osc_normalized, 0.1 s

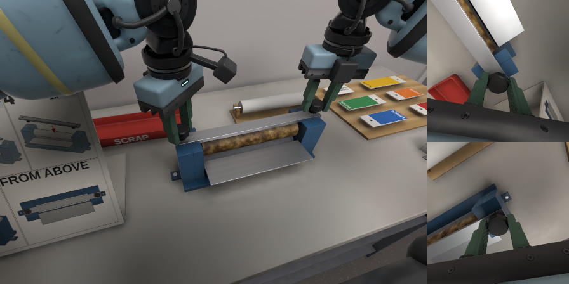R 501 -346 135, 1 1 -100, -27 -96 -1, 32. L 500 -44 136, 1 0 -100, -70 71 -1, 32. Base. Head -16 45. Camera 207 -23 390, 68 -20 -70, -28 -96 0

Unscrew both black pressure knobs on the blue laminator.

[0.000, 0.000, 0.000, -0.003, -0.001, 0.333, 0.59, -0.001, -0.003, 0.000, -0.001, 0.009, 0.333, 0.59, 0.000, 0.000, 0.000, 0.000, 0.000]
